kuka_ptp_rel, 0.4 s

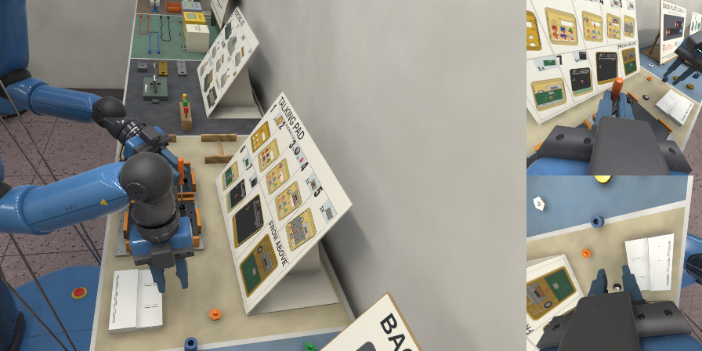R joints 22 -6 127 0 -112 70, 380 -338 79, 15 -6 -99, -99 3 -15, 29. L joints -37 -21 119 18 -28 -19, 404 -73 120, 66 -68 -32, -72 -69 0, 13. Torso joints 669. Base. Camera 366 -818 667, 25 77 -58, 97 -22 12

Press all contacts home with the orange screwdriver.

R: PTP_REL {A1 0.00, A2 -0.05, A3 0.14, A4 0.00, A5 -0.07, A6 0.00}
L: PTP_REL {A1 -0.11, A2 0.06, A3 0.54, A4 -0.50, A5 -0.52, A6 0.55}
L: GRIP(0.0)
